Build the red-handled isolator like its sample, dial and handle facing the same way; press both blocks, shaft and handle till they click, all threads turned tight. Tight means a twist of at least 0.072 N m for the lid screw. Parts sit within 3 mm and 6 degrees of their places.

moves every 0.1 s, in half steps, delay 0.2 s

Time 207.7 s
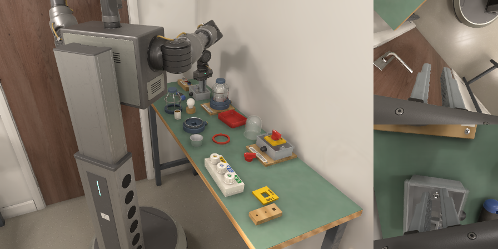C530 R524670646500600500431500427015e528574589 L406574644500600500450500413017e348503617

R500498500500448500500
hold
hold
hold
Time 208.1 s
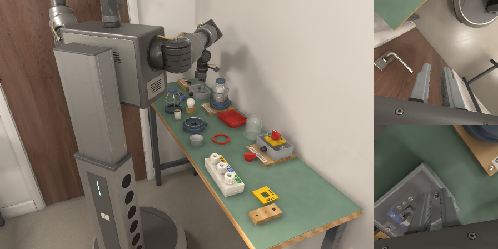C530 R524670646501600500490500401015e528573589 L406573644500600500450500413017e348503617

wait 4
R502502500
hold
R500500500
hold
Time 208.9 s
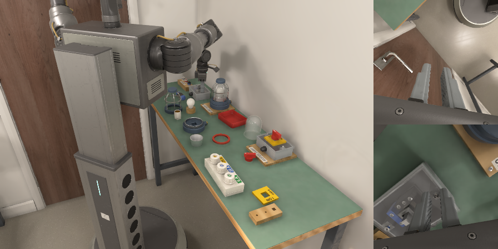C530 R524670646501600500490500401015e528573589 L406573644500600500450500413017e348503617

R498498500500500500485
R500500500
hold
hold
R500500500500502500500
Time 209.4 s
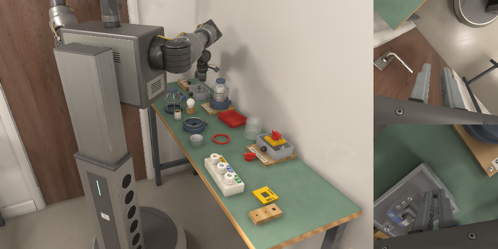C530 R524670646501600500490500401008e528573589 L406573644500600500450500413017e348503617

R500502500500512500500
R500504500500530500500
R500504500500568500500
R500504500500600500500
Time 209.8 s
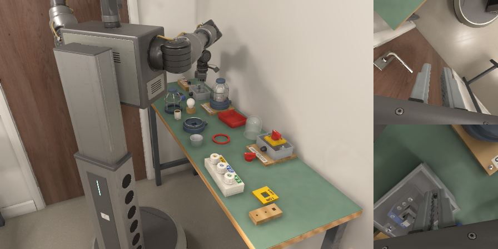C530 R524670646501600500484500401008e528574589 L406573643500600500450500413017e348503617

R500504500502616500500
R500504500502620500500
R500504500502624500500
R500504500500624500500
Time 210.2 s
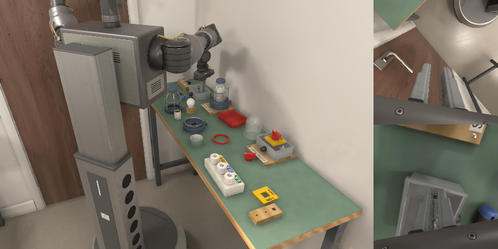C530 R524670646501600500425500434008e528577589 L406573643500600500450500413017e348503617

R500504500500622500500e496518500
R500504500500622500500e498506498
R500506500502622500500e504502500
R500508500502624500500e504504498
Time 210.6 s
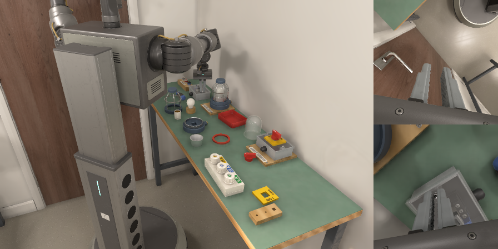C530 R524670646501600500401501513008e528582589 L406573643500600500450500413017e348503617

R502508500500622500500e498504498
R502508500500624500500e496504502
R502508500500620500500e498504498
R502508498500620500500e500506500
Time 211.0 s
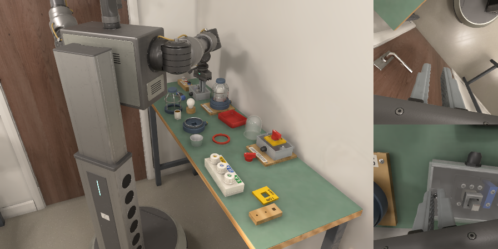C530 R524670646500600500446500584008e528582589 L406573643500600500450500414017e349503617

R502508498500622500500e500504498
R502508498500624500500e500502498
R502508498500624500500e498504502
R502508498500622500500e498506502
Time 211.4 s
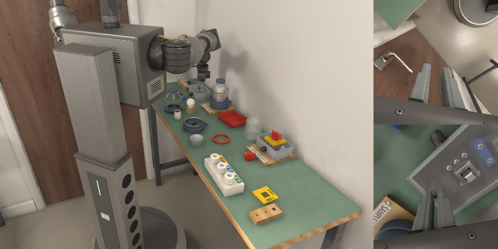C530 R524670646501600500528500596008e528582589 L406573643500600500450500413017e349503617

R500508498500622500500e500504498
R500508498500616500500e500504498
R502500500500462500500e502500500
hold
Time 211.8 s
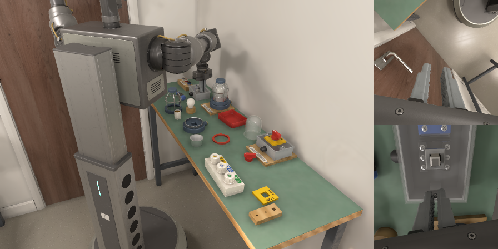C530 R524670646501600500591499542008e528582589 L406573643500600500450500413017e348503617

hold
hold
hold
R498504500500506502500
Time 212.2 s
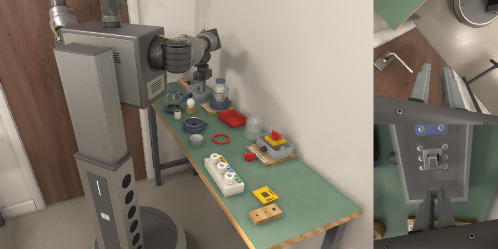C530 R524670646501600500576499565008e528581589 L406573644500600500450500413017e349503617

R498508500500518502500
R498508500500548502500
R500508500498576500500e492506501
R500508500498584500500e494502499
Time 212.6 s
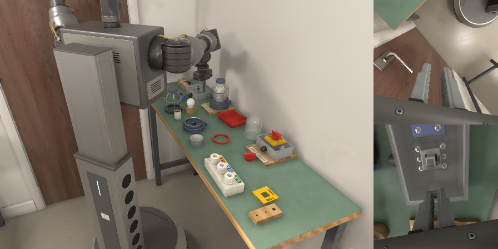C530 R524670646500600500581500558008e528582589 L406573643500600500450500413017e349503617

R500508500500574500500e500504502
R500504500500548500500e500502496
R500502500
R500500500
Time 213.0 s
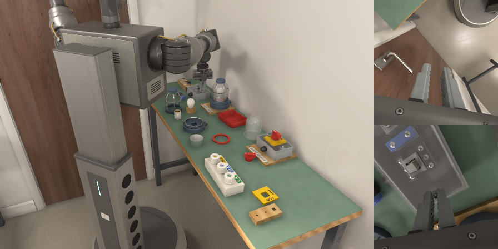C530 R524670646500600500600500510008e527582589 L406573643500600500450500413017e349503617

hold
hold
hold
R500500500500502500510 L500500500500500500540
L500500500500500500540
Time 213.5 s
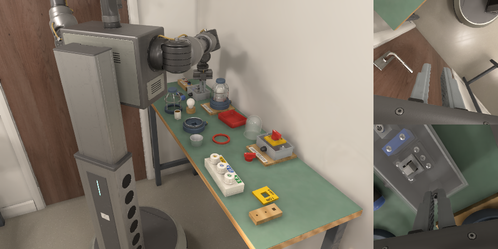C530 R524670646500600499600500506008e527582589 L406573643500600500450500413017e348503617

L500500500500500500540
L500500500500500500540
L500500500500500500537
hold
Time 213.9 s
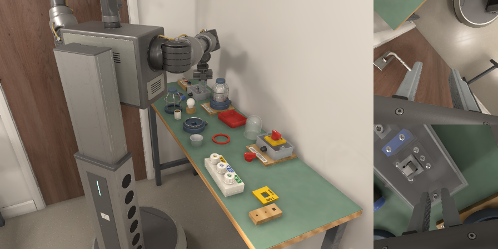C530 R524671646500600499600500505018e527582589 L406573644500600500450500413049e348503617

hold
hold
R500486500500498500500 L506506501500498500500
R500464498502498500500e522460496 L516516502500496500500
R503436492502496500500e535434488 L526528503500494500500
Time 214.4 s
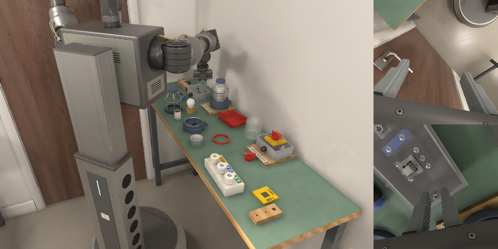C530 R524670646500600499600500505018e527582589 L406573644500600500450500413079e348503617

R506416481500494500500e544418482 L532536505500492500500
R509400467500490500500e553404469 L540544506500492500500
R513392449500490500500e559388456 L545552509500490500500
R519388436500490502500e562388444 L553558509500488500500
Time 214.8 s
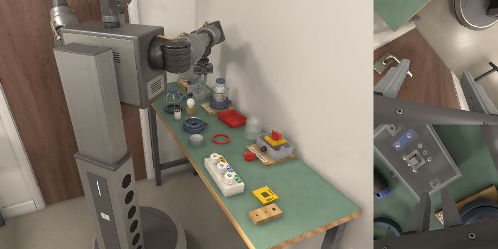C530 R524659645500600501600500508018e533571587 L410579645500600500453500411079e352505621

R520392426498488502500e555394437 L557562510500486498500
R520396420498488502500e551404431 L559564510502486498500
R521402416498488500500e548414424 L557566512502486500500
R521402414500488500500e541410416 L557568512500486500500
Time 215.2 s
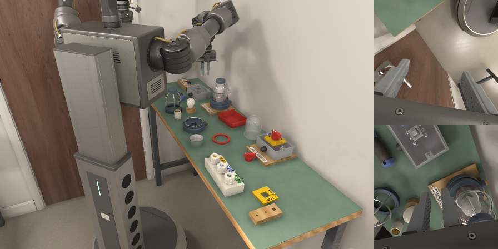C530 R528637633500600501599500516018e546549576 L421590647500600499461499408079e361509628

R523406412498488500500e535416411 L559566512500486498500
R524408408498490502500e533428409 L557564510500486498500
R524408406498490502500e524424402 L557566510500486498500
R524408406498488500500e517426397 L557566512500486500500
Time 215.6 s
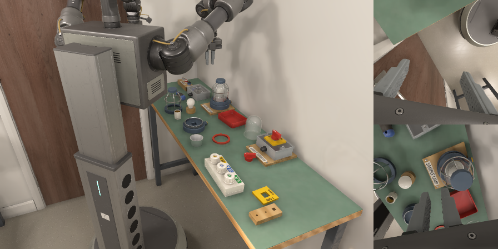C530 R533617615501600501597499524018e555530559 L433604649500600500471500404079e374516636

R524410406498488500500e515438397 L555564512502486500500
R524410406498488500500e505440392 L553560509502486500500
R523412410498488502500e495442391 L548552507500488498500
R521418418500490502500e492454401 L539544508500490498500
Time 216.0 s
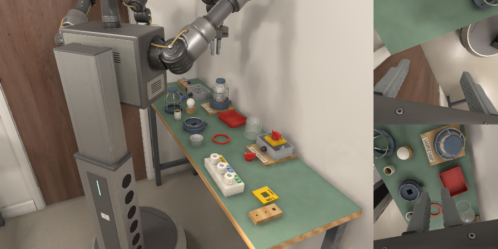C530 R537598596500600501595499532018e560516538 L445618652499600500480499402079e388525641

R517428427500492500500 L531538507502492498500
R514444443498492500500 L525532507502494500500
R510458459498494500500 L522526504500496500500
R508474477 L516516504500496500500
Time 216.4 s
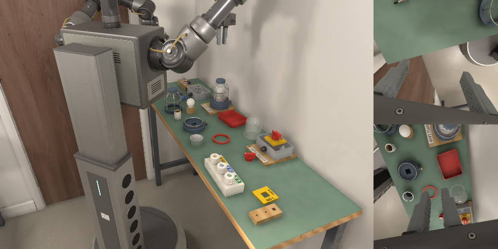C530 R542582579500600501592500538018e559507517 L453628653500600500488500401079e397532643

R503488490
hold
hold
R500500500
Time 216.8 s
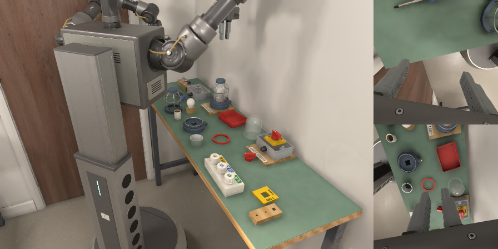C530 R544576573500600501591500541018e559505511 L457631654500600500491500400079e401535644

hold
B500500497
L500500500 B500500492
B500500485
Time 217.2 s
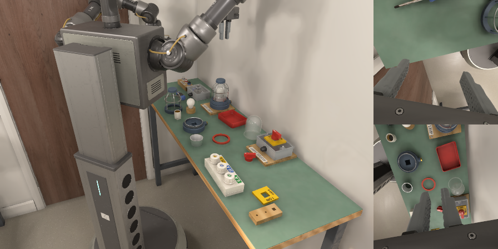C530 R544576573500600500591500541018e559505511 L456631654500600500491500400079e401535644

B500500479
L502500498 B500500473
B500500467
R500500498 B500500461
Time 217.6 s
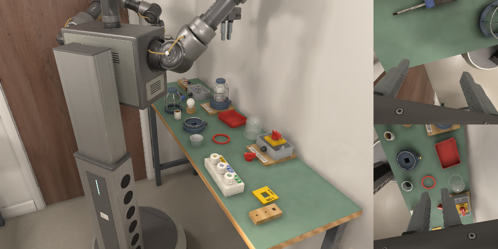C530 R546576568500600500593500537018e558505506 L461631653500600500487500401079e406535644

B500500456
R500500496 B500500452
B500500446
L502498498 B500500442
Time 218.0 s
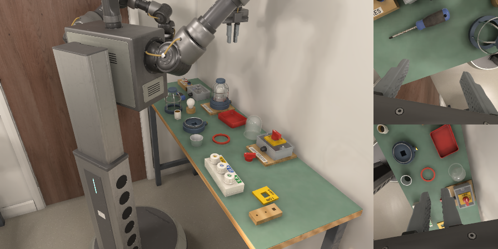C530 R551576555500600500596500527018e557505492 L477631648500600500476500403079e420535646

B500500437
B500500433
B500500428
B500500426
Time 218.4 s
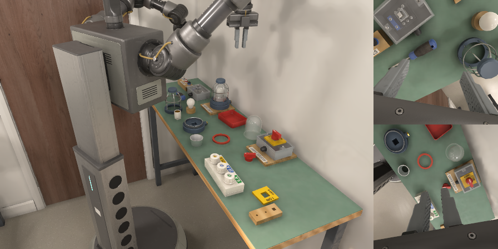C530 R556576534500600500599500510018e551505470 L499631638500600500460500408079e442535645

B500500423
B500500418
L500500498500502500500 B500500418
B500500415
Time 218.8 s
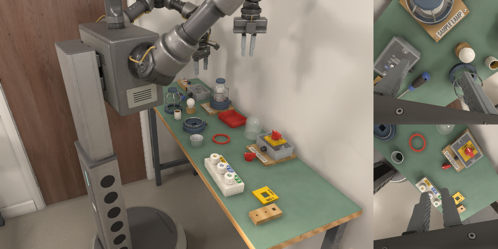C530 R557576505500600500599500488018e538505444 L524631620500600500441500419079e471535639

B500500415
R498498498 B500500413
B500500410
B500500411
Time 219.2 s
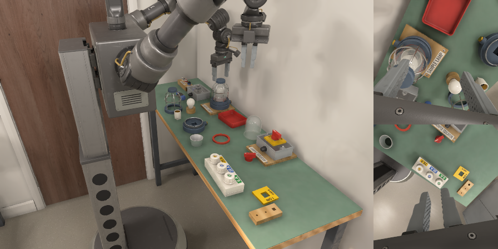C530 R551576473500600500594500465018e518505419 L547631593500600500423500437079e500535624

B500500412
B500500413
B500500413
B500500415
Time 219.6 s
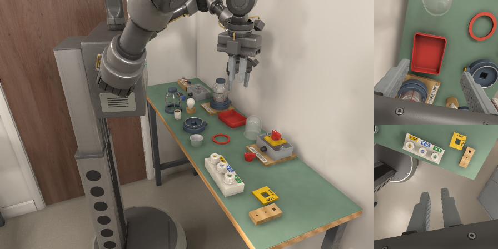C530 R536576443500600500581500441018e490505399 L563631559500600500409500459079e526535602

B500500417
B500500420
R500500502 B500500421
B500500424
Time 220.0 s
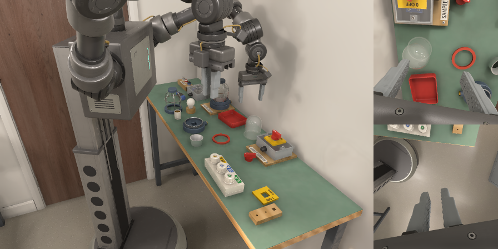C530 R515576418500600500564500423018e459505387 L570631524500600500402500483079e544535575

B500500428
B500500432
B500500437
B500500440
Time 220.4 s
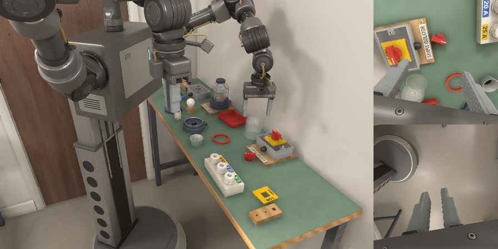C530 R491576401500600500545500411018e430505383 L568631492500600500400500505079e555535547

L500500502 B500500446
B500500451
R502500502 L502500504 B500500456
B500500461
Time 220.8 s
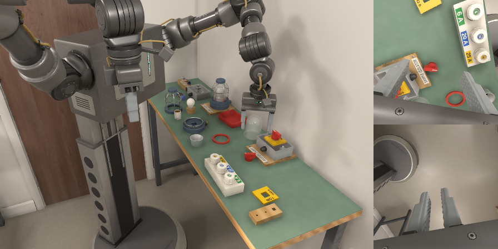C530 R470576391500600500529500404018e407505385 L562631467500600500403500523079e558535524

B500500467
B500500472
B500500478
R502498500 B500500484
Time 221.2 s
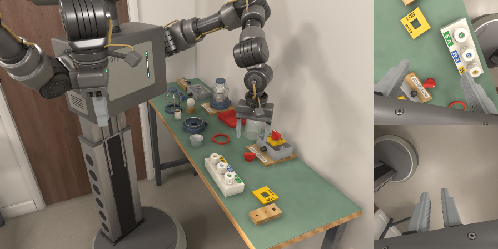C530 R455576387500600500517500401018e391505388 L556631452500600500406500534079e559535509

R504498502 L502500502500498500500 B500500491
R504500502
hold
hold
